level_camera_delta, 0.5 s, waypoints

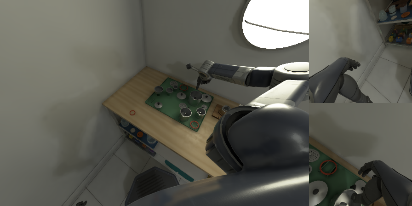R 320 555 580, 0 100 -1, 57 1 82, 55, tips 15 12 125, 23 82 126, 6 82 125, -10 40 66, -22 39 60. L -376 857 -126, 0 100 0, 50 0 -87, 96, tips 15 12 123, 21 -106 124, 4 -106 125, -13 -107 122, -28 -104 102. Base. Camera 1491, 0 80 60, 100 0 0

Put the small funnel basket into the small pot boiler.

R368542559500441500499t500500500i500500500m500499500r500500500l500500500 L500500500500500500500 B500500500
